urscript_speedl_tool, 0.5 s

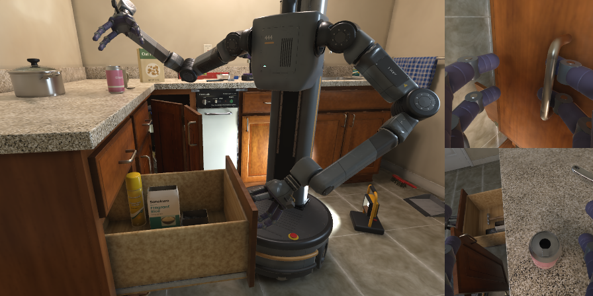R -431 -98 1105, 12 57 -81, -99 14 -5, 151, tips 22 -87 176, 22 87 176, -22 87 176, -22 -87 176. L 104 530 759, -76 64 -13, -63 -77 -10, 53, tips 22 40 177, 22 -32 176, -22 -33 176, -22 34 176. Camera 610, 0 33 94, 100 0 0

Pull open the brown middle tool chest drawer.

speedl(in_tool([0.000, 0.000, 0.000, 0.00, 0.00, 0.00]), a=5) # right
rq_move(0) # right
set_thumb([0.000, 0.000, 0.000]) # right
set_index([0.000, 0.000, 0.000]) # right
set_middle([0.000, 0.000, 0.000]) # right
set_ring([0.000, 0.000, 0.000]) # right
speedl(in_tool([0.001, -0.020, -0.026, 0.01, 0.01, 0.00]), a=5) # left
rq_move(180) # left
set_thumb([0.000, -0.010, -0.001]) # left
set_index([0.000, 0.000, 0.000]) # left
set_middle([0.000, 0.000, 0.000]) # left
set_ring([0.000, 0.001, 0.000]) # left
